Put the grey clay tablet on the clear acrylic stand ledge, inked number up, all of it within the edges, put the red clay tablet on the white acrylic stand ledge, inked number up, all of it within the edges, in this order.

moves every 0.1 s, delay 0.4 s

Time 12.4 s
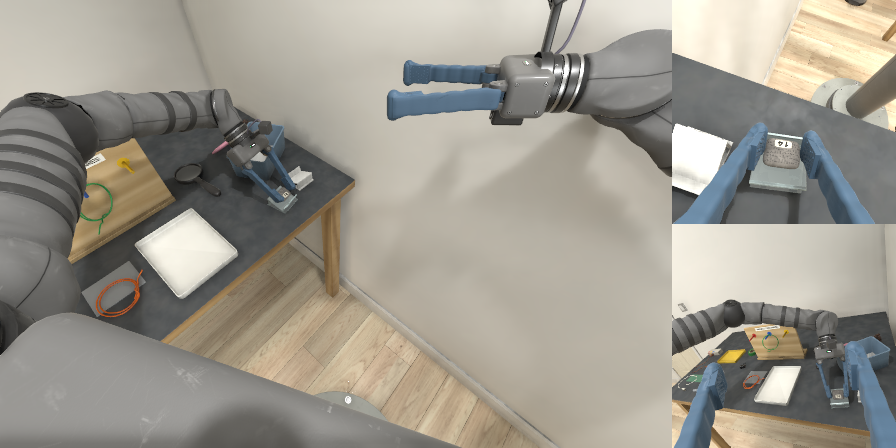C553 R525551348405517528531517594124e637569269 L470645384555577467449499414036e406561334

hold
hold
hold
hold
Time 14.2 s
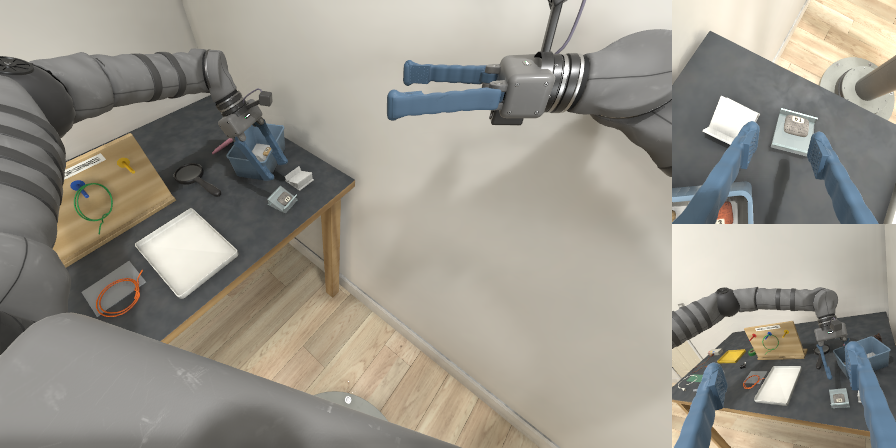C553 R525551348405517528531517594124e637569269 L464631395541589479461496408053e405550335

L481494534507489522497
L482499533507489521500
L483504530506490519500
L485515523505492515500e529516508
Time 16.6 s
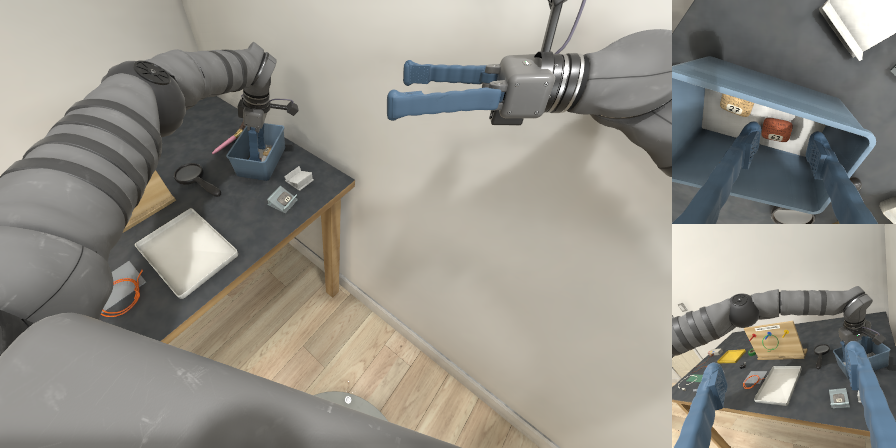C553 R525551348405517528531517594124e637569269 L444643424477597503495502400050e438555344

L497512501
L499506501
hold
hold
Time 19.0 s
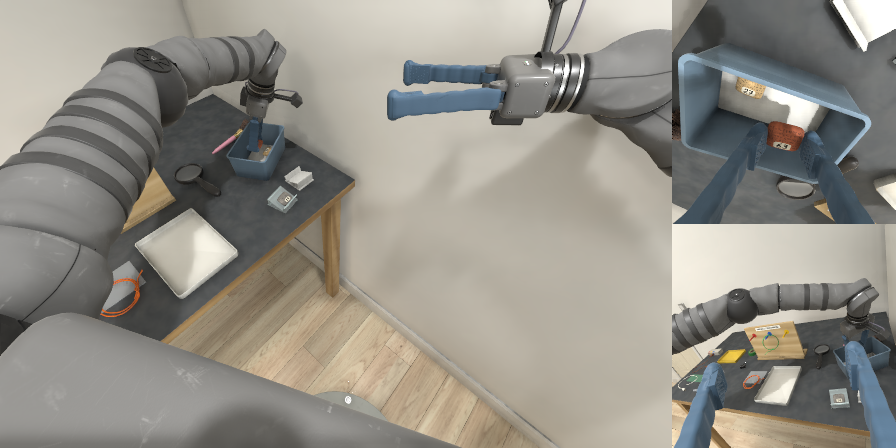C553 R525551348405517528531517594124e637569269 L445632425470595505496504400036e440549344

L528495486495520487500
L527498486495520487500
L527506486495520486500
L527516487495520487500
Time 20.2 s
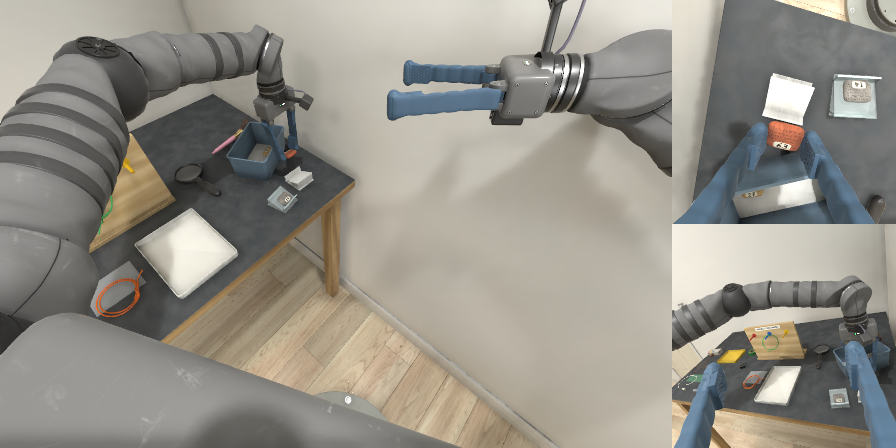C553 R525551348405517528531517594124e637569269 L471634412508600496439501420036e429549343

hold
L500504499
L501509499
L503516497500501500500
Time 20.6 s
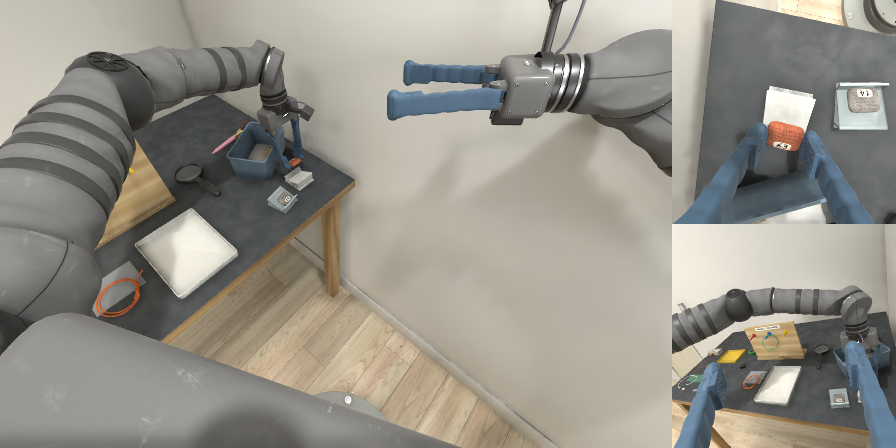C553 R525551348405517528531517594124e637569269 L473639411511599495436503423036e429552343

L504520497
L504521496
L503519497
L503513498
L502508499500500500520
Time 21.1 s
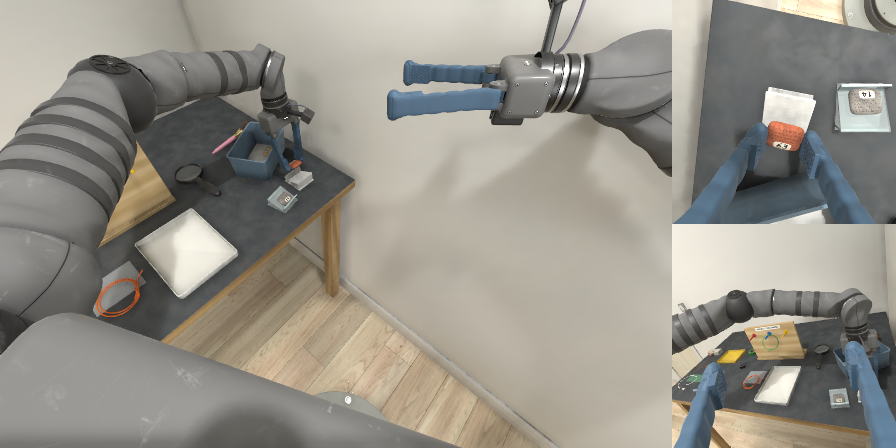C553 R525551348405517528531517594124e637569269 L473642411511599495436503423036e429553343

hold
L500501500
hold
hold
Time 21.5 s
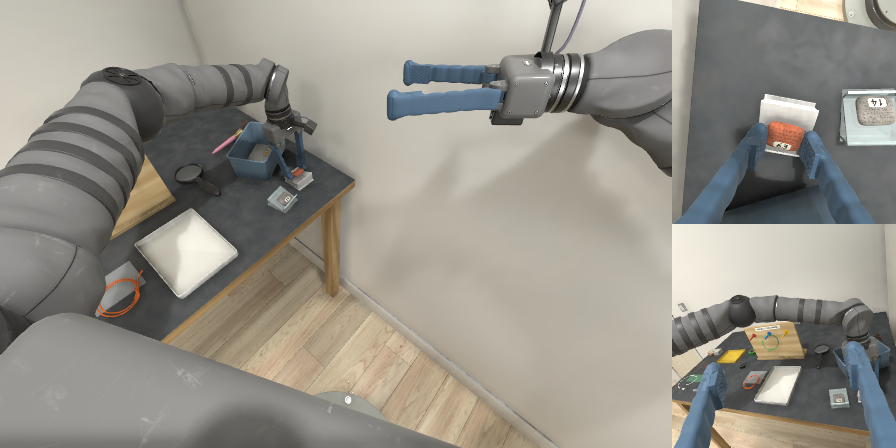C553 R525551348405517528531517594124e637569269 L474648410511599495435503424036e430557343

hold
hold
hold
L499496501
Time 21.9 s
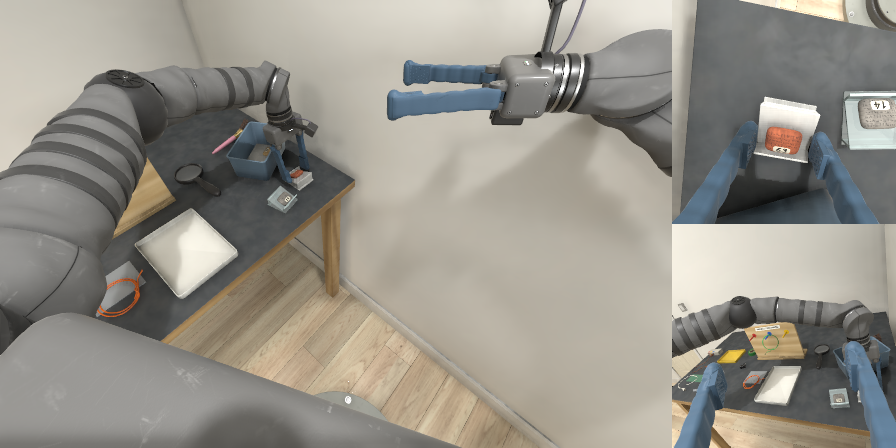C553 R525551348405517528531517594124e637569269 L474649410511599495435503424056e430557343

L498490501
L496480500
L494472496501500500500
L493466487503500500500
L492462478506499500500
L492462466508499500500
L492463459509499499500
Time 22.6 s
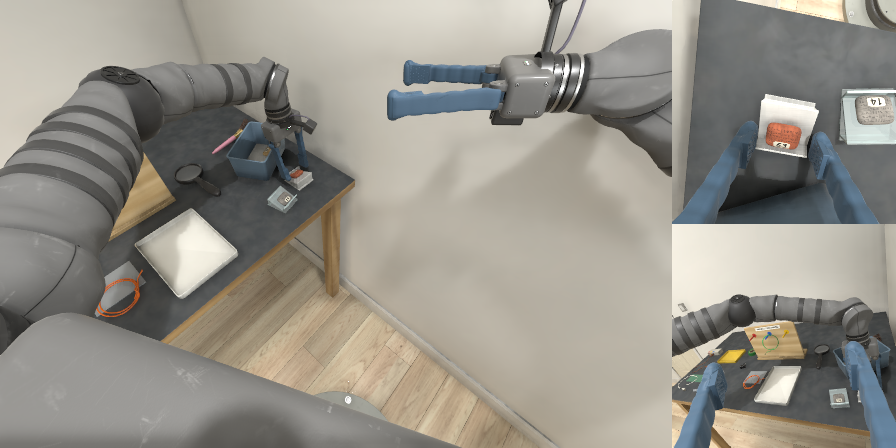C553 R525551348405517528531517594124e637569269 L474646410511599495435504424056e429556343

L493467457509499499500
L494471461508499499500
L496479470506499500500
L497486479504499500500
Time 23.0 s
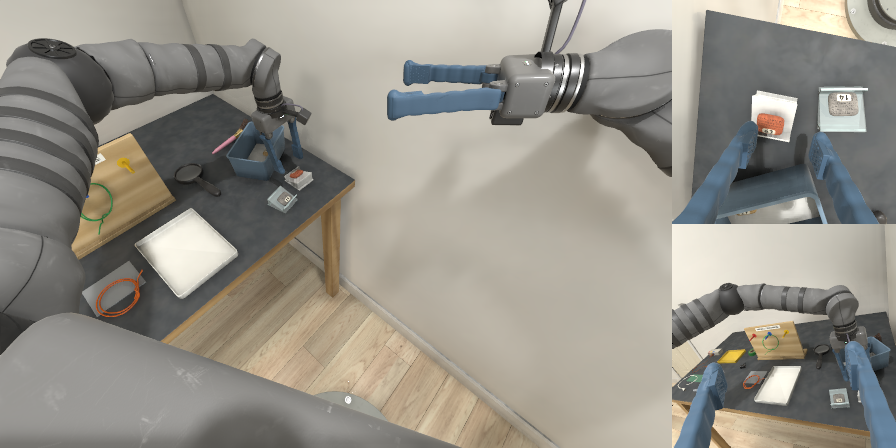C553 R525551348405517528531517594124e637569269 L471634403511599502436508424056e415546339

L499493489
hold
hold
hold
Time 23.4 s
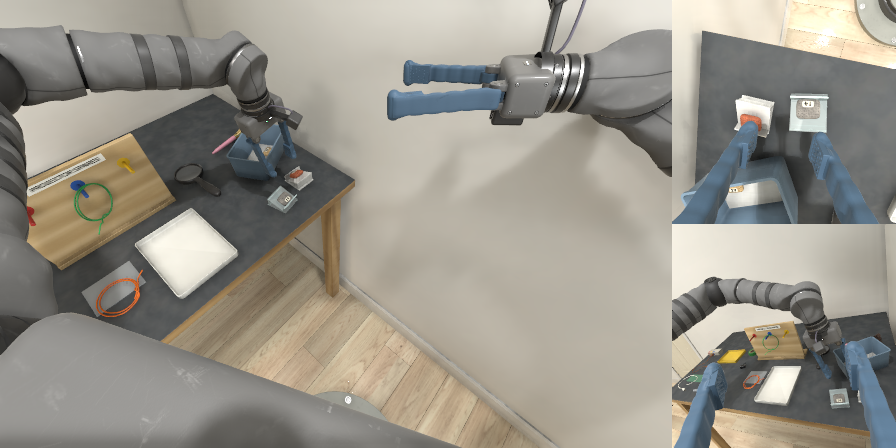C553 R525551348405517528531517594124e637569269 L469623390512598513437517424056e399539330

hold
L500500500
hold
hold
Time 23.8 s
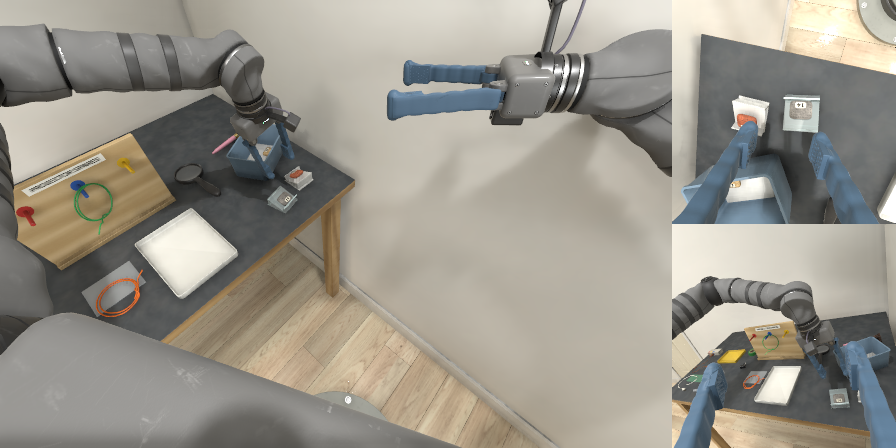C553 R525551348405517528531517594124e637569269 L469621387512598515437519424056e397538328

hold
hold
hold
hold
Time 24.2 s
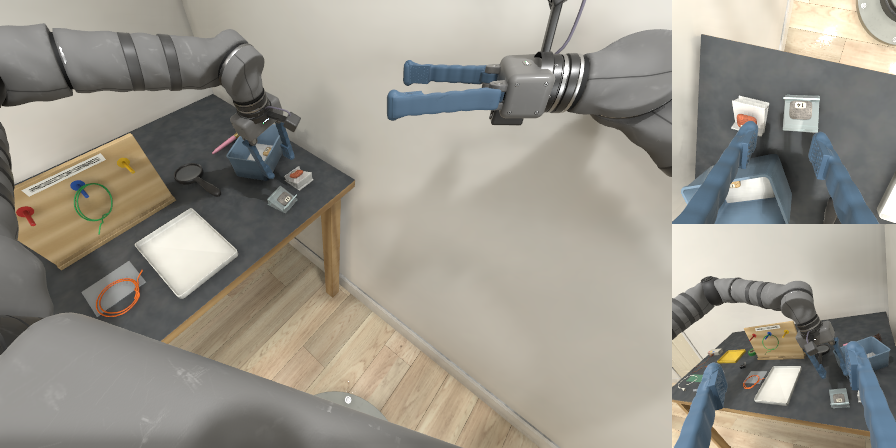C553 R525551348405517528531517594124e637569269 L469621387512598514437518424056e397538328

hold
hold
hold
hold
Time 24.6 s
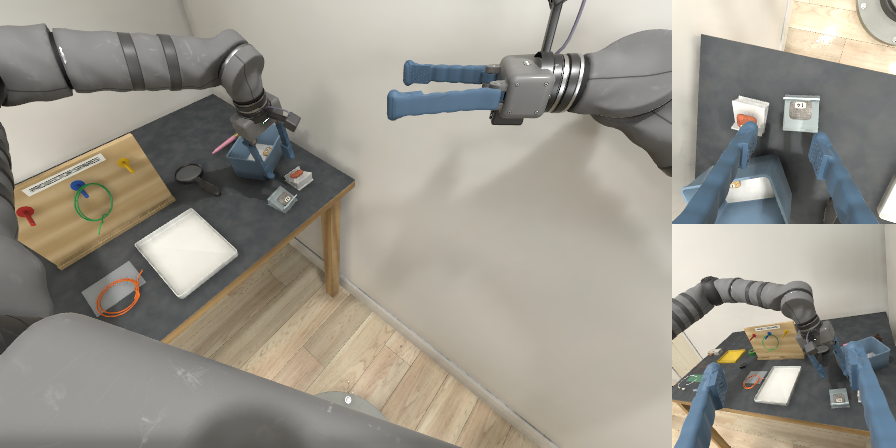C553 R525551348405517528531517594124e637569269 L469621387512598514437518424056e397538328

done
